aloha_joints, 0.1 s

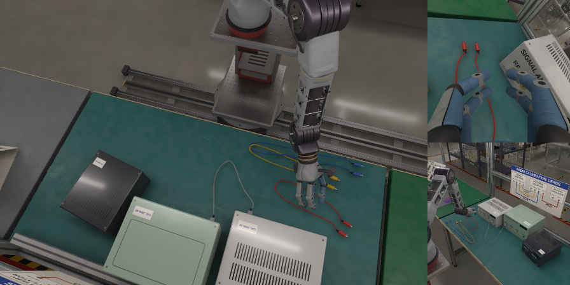R joints -35 61 106 7 -38 48, 770 393 102, 67 38 -63, 73 -47 50, 26, tips 18 -21 147, 18 21 147, -18 21 147, -18 -21 147. Torso joints 564. Base. Camera 1059 192 1092, -37 -17 -91, -31 95 -6
[-0.614, 1.059, 1.851, 0.125, -0.658, 0.841, 0.21, 0.018, -0.021, 0.147, 0.018, 0.021, 0.147, -0.018, 0.021, 0.147, -0.018, -0.021, 0.147, 0.564, 0.000, 0.000, 0.000]

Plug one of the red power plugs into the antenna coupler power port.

[-0.543, 1.089, 1.770, -0.272, -0.625, 1.172, 0.21, 0.018, -0.021, 0.147, 0.018, 0.021, 0.147, -0.018, 0.021, 0.147, -0.018, -0.021, 0.146, 0.564, 0.000, 0.000, 0.000]
